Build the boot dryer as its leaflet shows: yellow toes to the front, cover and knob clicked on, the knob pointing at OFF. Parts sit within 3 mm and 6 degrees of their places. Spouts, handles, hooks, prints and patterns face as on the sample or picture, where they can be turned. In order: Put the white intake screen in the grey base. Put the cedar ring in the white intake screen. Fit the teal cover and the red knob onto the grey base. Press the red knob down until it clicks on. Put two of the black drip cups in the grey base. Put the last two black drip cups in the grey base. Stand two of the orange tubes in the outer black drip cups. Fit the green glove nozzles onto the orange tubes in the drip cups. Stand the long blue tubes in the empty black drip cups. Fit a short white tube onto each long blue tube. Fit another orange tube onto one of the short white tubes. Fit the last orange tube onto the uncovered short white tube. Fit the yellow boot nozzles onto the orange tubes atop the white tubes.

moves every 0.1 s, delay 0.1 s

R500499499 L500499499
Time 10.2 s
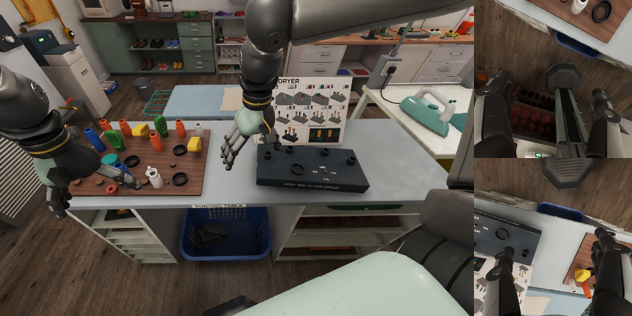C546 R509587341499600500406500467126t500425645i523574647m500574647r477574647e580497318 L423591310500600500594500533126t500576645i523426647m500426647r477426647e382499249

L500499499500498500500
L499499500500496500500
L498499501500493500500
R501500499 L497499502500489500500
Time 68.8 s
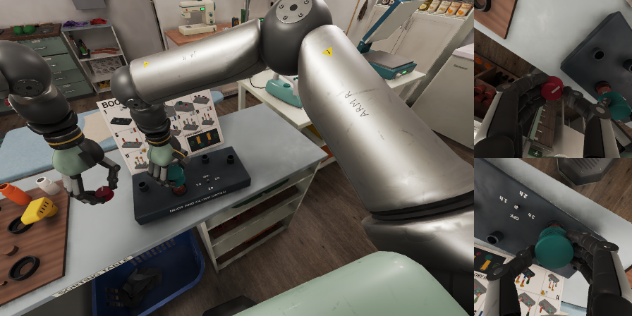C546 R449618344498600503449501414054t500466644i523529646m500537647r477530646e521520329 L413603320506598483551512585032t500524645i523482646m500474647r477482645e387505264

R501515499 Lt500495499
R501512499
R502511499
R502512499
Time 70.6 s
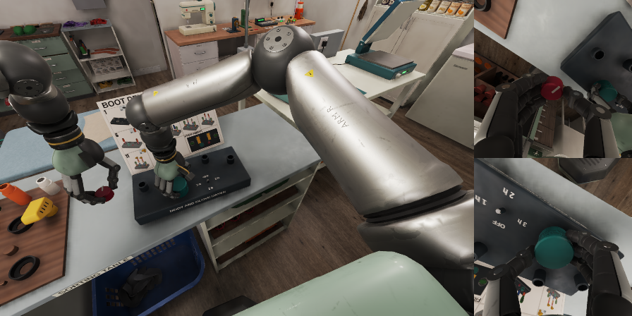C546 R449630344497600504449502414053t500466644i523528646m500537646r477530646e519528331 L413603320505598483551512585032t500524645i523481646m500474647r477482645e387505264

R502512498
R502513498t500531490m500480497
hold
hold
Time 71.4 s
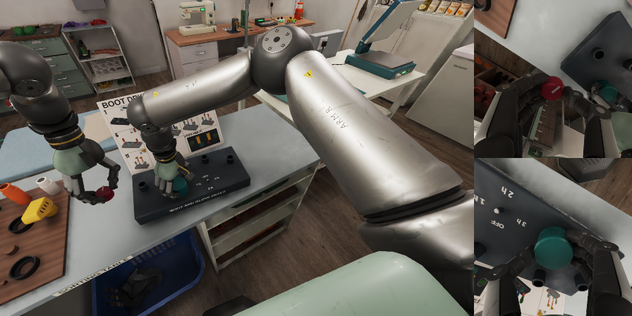C546 R449631345497600503449501414053t500465644i523528645m500537646r477529646e519528331 L413603320505598483551512585032t500524645i523481646m500474647r477482645e387505265

R502499498
R502498498
R502497498
hold
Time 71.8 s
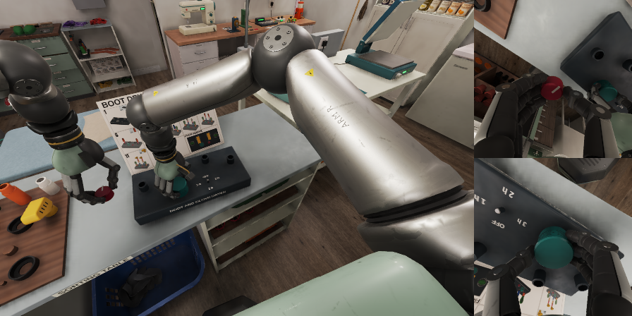C546 R449630344497600503449501414054t500465644i523528646m500537646r477529646e519527331 L414603320506598483551512585032t500524645i523481646m500474647r477482645e387505263

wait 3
R502498498t500516497i500494499m500490499r500493499
R502499498t500501500i500499500m500499500r500499500
Rt500499500i500501500m500501500r500501500
hold
Rt500500499i500501500m500501500r500501500
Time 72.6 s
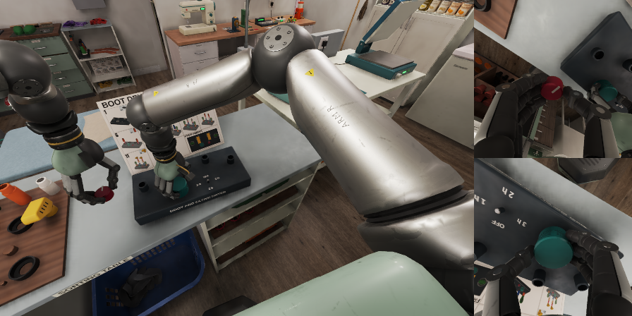C546 R449630344497600503449501414058t500463645i523529646m500538646r477530646e519527331 L414603320506598483551512585032t500524645i523481646m500474647r477482645e387505264

Ri500502500m500501500r500501500
Rt500497500i500505500m500505500r500506500
Rt500492500i500513500m500508500r500513500
Rt500487500i500515500m500511500r500516500
Rt500491500m500507500r500511500
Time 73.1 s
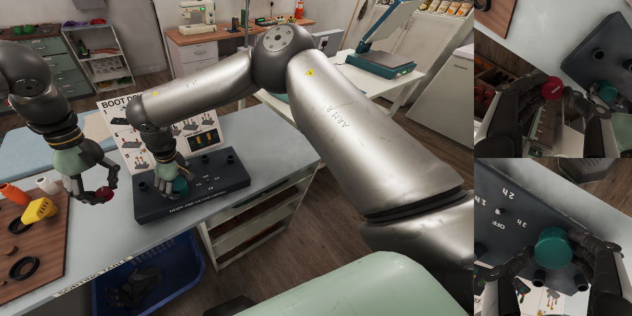C546 R449630344498600503449502414064t500460644i523534646m500542646r477536646e519527331 L414603320506598483551512585032t500524645i523481646m500474647r477482645e387505264

Rt500496500i500507500m500503500r500505500
hold
R501496499m500498500
R501490499
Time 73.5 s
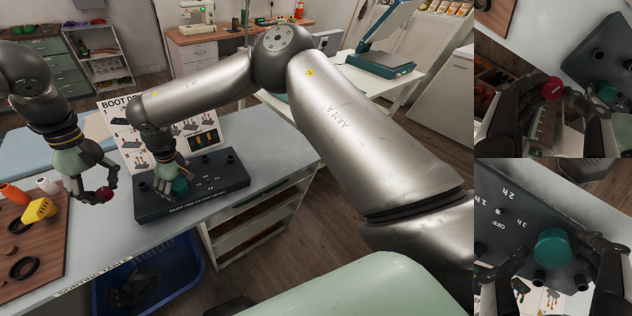C546 R449630344498600503449502414079t500452644i523546646m500549646r477546646e519527331 L414603320506598483551512585032t500524645i523481646m500474647r477482645e387505264

R501480499500498500500
R502472500500496500500 L503499499
R506466500499494500500 L508500502
R512464501499492500500 L514502507
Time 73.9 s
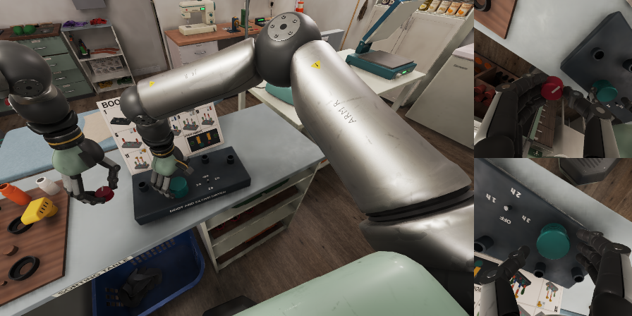C546 R449621344498600503453502412077t500452644i523546646m500547646r477546646e522520329 L414603320506598483551512585032t500524645i523481646m500474647r477482645e388505265

R522472502499490500500e519478498 L524505513
R533483504499489499500 L533507517
R544495506499488499500 L541508522
R552503507499488500500 L546509524
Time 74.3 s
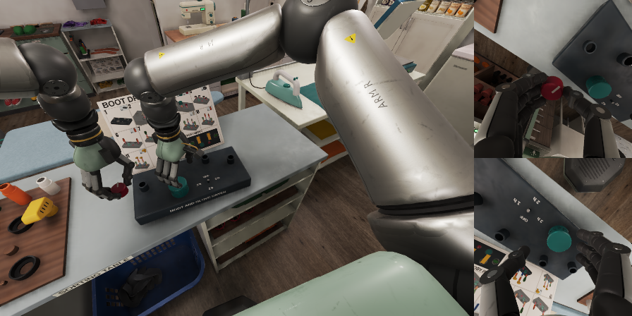C546 R460611345498600502467501406077t500452644i523546646m500547646r477546646e534513330 L425605326505598483551512585032t500524645i523481646m500474647r477482645e396508274

R555508507499488500500 L548510525
R556508507499488499500e543498504 L547510525500499500500
R555508507500488499500e541497501 L546510525
R554508506500488499500 L546510524
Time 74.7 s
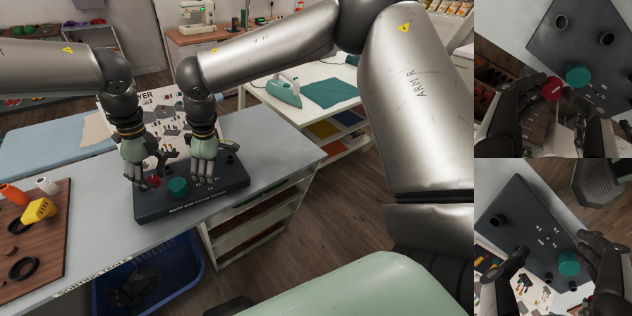C546 R483614349498600501485501401077t500452644i523546646m500547646r477546646e554511332 L444610337505598482551513585032t500524645i523481646m500474647r477482645e410513287

R553508506499488499500e544508501 L546510524
R553509506499488499500e545514501 L545510524
R548508506500489499500e541514499 L540509522
R541506505500491499500e535516499 L534507518
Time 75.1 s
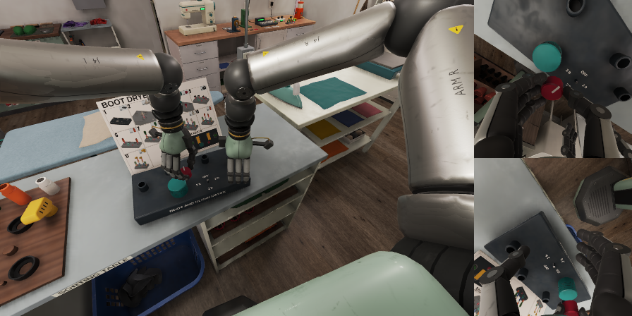C546 R506618352499600500503500400077t500452644i523546646m500547646r477546646e574515332 L464614348505598482551513585032t500524645i523481646m500474647r477482645e430519296

R531504502500493499500e526513498 L525506512501499499500
R519502501500495499500e515507498 L515503508
R508500500 L506501503
hold
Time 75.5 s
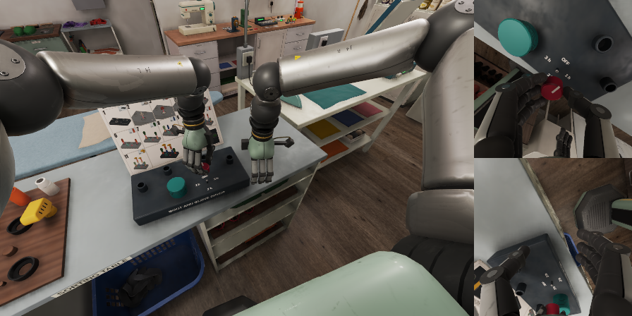C546 R517620354499600500512500401077t500452644i523546646m500547646r477546646e582519330 L473617354506598483550512586032t500524645i523481646m500474647r477482645e438523298

hold
hold
hold
hold
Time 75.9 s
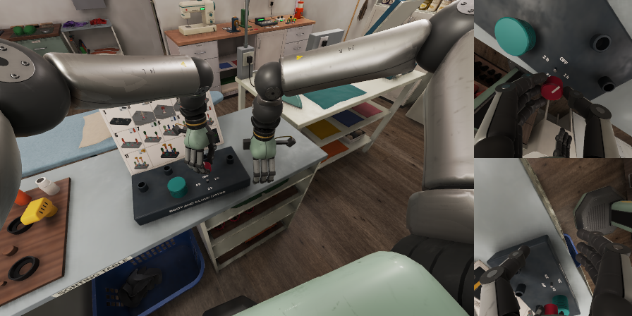C546 R518620354500600500512500401077t500452644i523546646m500547646r477546646e582519330 L474617354506598483550512586032t500524645i523481646m500474647r477482645e439523298

R498499498 L498499498
R497499498 L497500497
L497500497
hold
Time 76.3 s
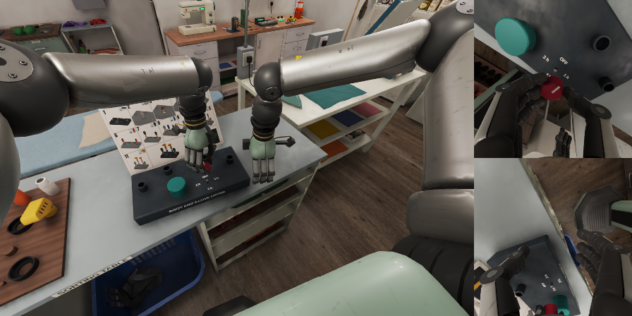C546 R517620354500600500512500401077t500452644i523546646m500547646r477546646e582519331 L473617354506598483550512586032t500524645i523481646m500474647r477482645e438523298

hold
hold
hold
hold
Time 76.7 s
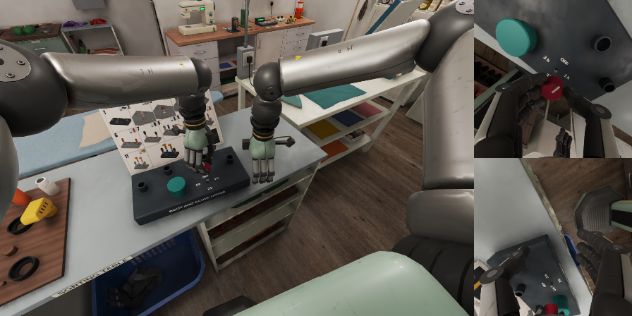C546 R517620354500600500512500401077t500452644i523546646m500547646r477546646e582519331 L473617354506598483550512586032t500524645i523481646m500474647r477482645e438523298

L499507498
L500515497
L500521497
L500524498
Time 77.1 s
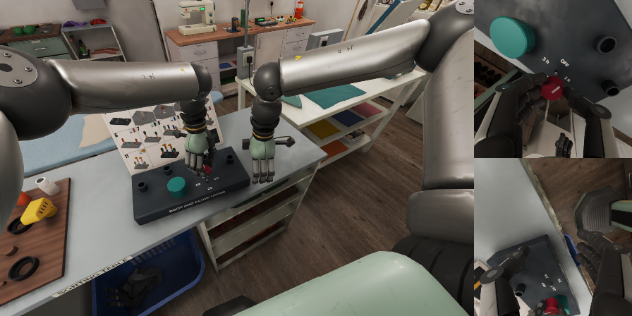C546 R517620354500600500512500401077t500452644i523546646m500547646r477546646e582519331 L473623354506598483550512586032t500524645i523481646m500474647r477482645e437526299

L500522498
L499518498
L499514498
L499512498501500500500
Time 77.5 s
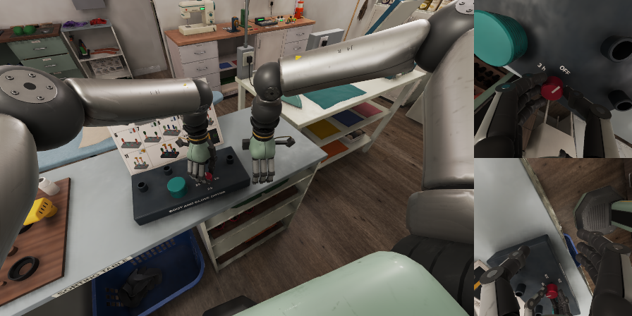C546 R517620354500600500512500401077t500452644i523546646m500547646r477546646e582519331 L474632354506598483550512586032t500524645i523481646m500474647r477482645e437532301

L499509498
L499506498
L500503498
L500502498m500508498
